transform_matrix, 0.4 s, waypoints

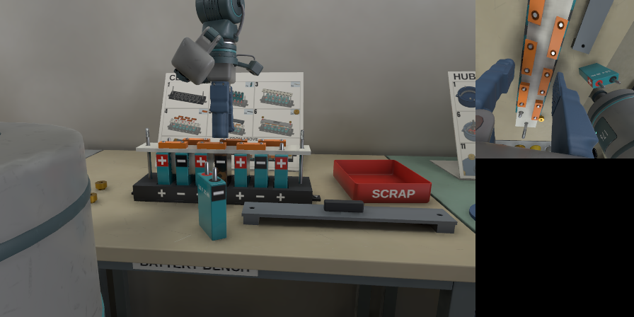R 413 -326 951, -12 3 -99, -96 24 12, 66. Base. Camera -311 -275 1079, 96 -11 -25, -12 -99 -1
matrix: -0.240 -0.964 -0.116 0.413 -0.971 0.238 0.027 -0.326 0.002 0.119 -0.993 0.951; gripper: 0.066
base: 0.000 0.000 0.000

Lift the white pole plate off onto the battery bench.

matrix: -0.231 -0.967 -0.109 0.415 -0.973 0.229 0.027 -0.326 -0.001 0.113 -0.994 0.920; gripper: 0.065
